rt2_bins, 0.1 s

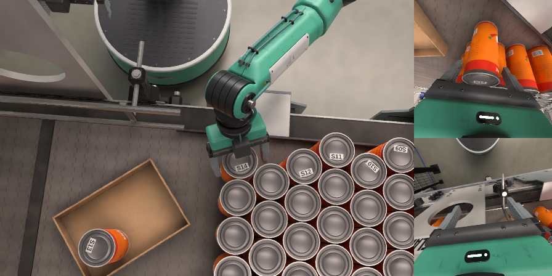R 500 -30 269, 0 0 -100, 0 100 0, 110. L 754 319 131, 45 18 -87, -36 93 0, 94. Camera 901 261 1074, -20 -2 -98, -8 100 0

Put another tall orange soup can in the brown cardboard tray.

0 128 128 128 128 128 128 0 128 128 128 128 128 128 129
